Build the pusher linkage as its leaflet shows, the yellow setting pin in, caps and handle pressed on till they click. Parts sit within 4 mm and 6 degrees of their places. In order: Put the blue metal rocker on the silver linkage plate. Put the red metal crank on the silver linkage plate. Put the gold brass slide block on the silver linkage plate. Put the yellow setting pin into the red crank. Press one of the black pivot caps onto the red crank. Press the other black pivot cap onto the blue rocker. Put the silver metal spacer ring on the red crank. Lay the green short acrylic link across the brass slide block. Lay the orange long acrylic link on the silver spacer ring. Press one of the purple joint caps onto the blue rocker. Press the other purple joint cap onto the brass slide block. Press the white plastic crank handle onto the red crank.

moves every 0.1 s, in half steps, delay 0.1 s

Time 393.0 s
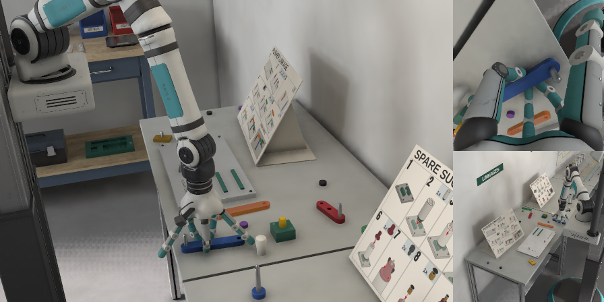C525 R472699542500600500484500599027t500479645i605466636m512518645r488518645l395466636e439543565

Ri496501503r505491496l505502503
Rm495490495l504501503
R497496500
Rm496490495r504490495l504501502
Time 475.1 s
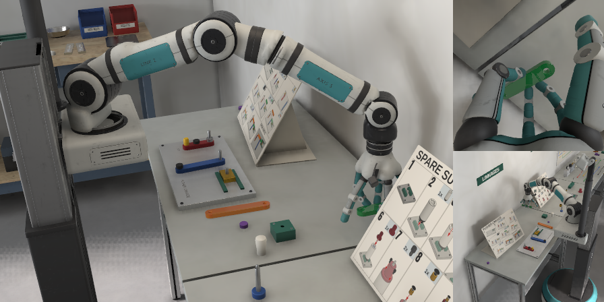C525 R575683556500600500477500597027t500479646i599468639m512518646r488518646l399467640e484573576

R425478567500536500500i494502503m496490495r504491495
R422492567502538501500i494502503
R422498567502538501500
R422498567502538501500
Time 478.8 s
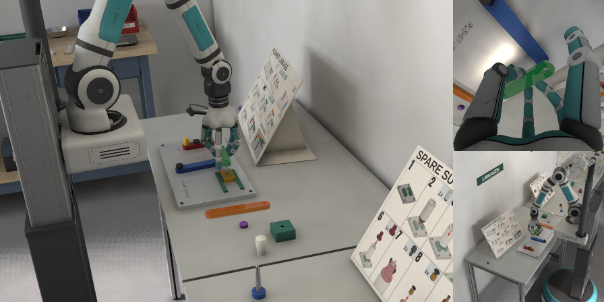C525 R483686639500600501598500520027t500478646i589471645m513517646r488517646l411471646e442533614

R498524499m498489496r502490496
R498528499500498500500
R498528499
R497516497
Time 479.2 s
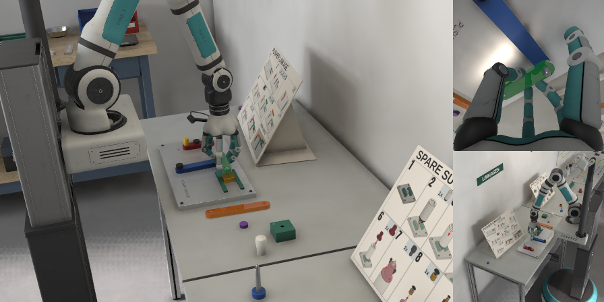C525 R483692639500600500598500521027t500478646i589471645m513517647r488517646l411471646e447536617

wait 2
Rt500510495m498492496r501493497
R497498497t500503499m499497499r500497499
Rt500499500m501500500r500501500
Rm501500500
R498498496t500499500m501500500r499500500
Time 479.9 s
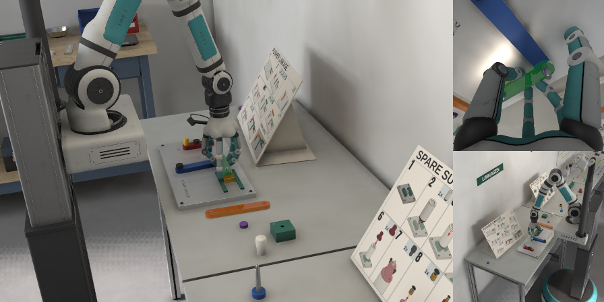C525 R483692639500600501598500521030t500476646i589471645m513518647r487519646l411471646e447537617

Rm501500500r499500500
Rt500497500m502502500r497502500
R498498499t500496499m503503499r497503499
Rm503503499
R500482494500502500500t500499500i506498497m502503500r499502500l494498497
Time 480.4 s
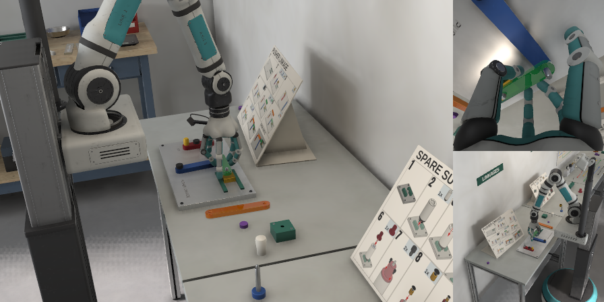C525 R483692639500600500598500521037t500473646i589471645m516521646r485521645l411471646e447537617

R501462487500508500500t500499501i514495492r498502501l487496492
R506456463500526500500i516495491l487496492
R513464434500546500500i515495490m501501500l487496491
R517478417500558500500t500499500i511497492l489496491
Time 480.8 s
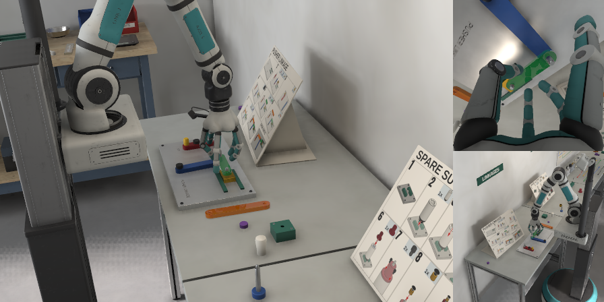C525 R484684632500600501600500502040t500472647i605466636m517523647r483522646l398467638e441532610

R517490411500560500500i506498495r500501500l491497492
R516496413500562500500i504499496l493498495
R516498413499562502500i503499497l497499498
R517500411499562502500l498500499
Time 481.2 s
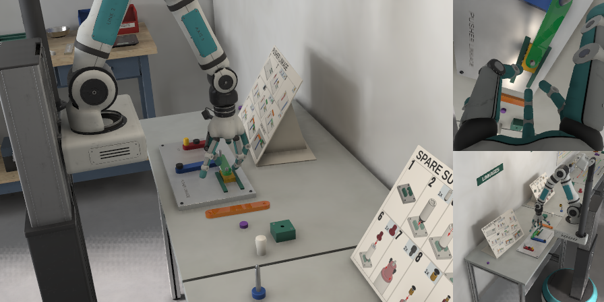C525 R488683613500600501591501458042t500471647i611464631m517523646r483523646l388464630e442531601

R517500411498562499500l499500499
R516500413498562499500
R516502413497562500500
R517510414499560502500
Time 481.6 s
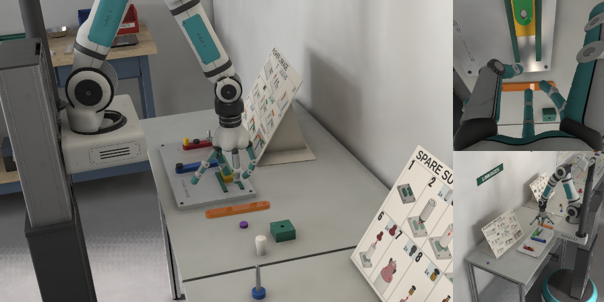C525 R492684594500600501562501421042t500471647i612464630m517523646r483523646l387464629e444531593

R516516415500558500500
R513524434498546499500
R507530456497530500500
R504522480497514500500
